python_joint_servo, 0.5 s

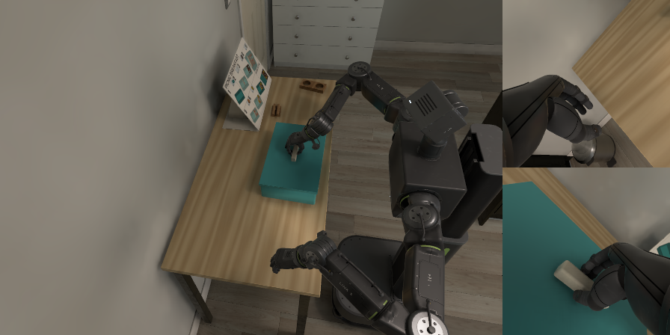R joints 93 60 -101 129 48 -74 79, 482 -201 112, 1 -3 -100, 100 -5 1, 15, tips 12 24 104, 20 52 105, 6 52 105, -9 36 47, -18 35 43. L joints 69 90 -61 127 76 -65 33, 445 337 189, 0 0 -100, -99 14 0, 26, tips 13 -20 105, 18 -58 106, 4 -58 105, -11 -58 102, -23 -60 92. Torso joints 667. Base. Camera 388 784 1229, 18 -61 -77, -98 -20 -7
right.servo_j([1.620, 1.048, -1.766, 2.248, 0.830, -1.293, 1.387])
right.gripper.move(0.015)
right.move_thumb(0.012, 0.024, 0.104)
right.move_index(0.020, 0.052, 0.105)
right.move_middle(0.006, 0.052, 0.105)
right.move_ring(-0.009, 0.036, 0.047)
right.move_little(-0.018, 0.035, 0.043)
left.servo_j([1.206, 1.563, -1.063, 2.215, 1.320, -1.128, 0.570])
left.gripper.move(0.026)
left.move_thumb(0.013, -0.020, 0.105)
left.move_index(0.018, -0.058, 0.106)
left.move_middle(0.004, -0.058, 0.105)
left.move_ring(-0.011, -0.058, 0.102)
left.move_little(-0.023, -0.060, 0.092)
torso.move(0.667)
base.move(0.000, 0.000, 0.000)

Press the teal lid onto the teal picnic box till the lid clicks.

right.servo_j([1.612, 1.044, -1.773, 2.243, 0.818, -1.285, 1.393])
right.gripper.move(0.021)
right.move_thumb(0.012, 0.021, 0.104)
right.move_index(0.021, 0.055, 0.105)
right.move_middle(0.005, 0.056, 0.105)
right.move_ring(-0.009, 0.035, 0.047)
right.move_little(-0.018, 0.035, 0.042)
left.servo_j([1.198, 1.564, -1.070, 2.216, 1.310, -1.117, 0.574])
left.gripper.move(0.025)
left.move_little(-0.023, -0.061, 0.092)
torso.move(0.671)
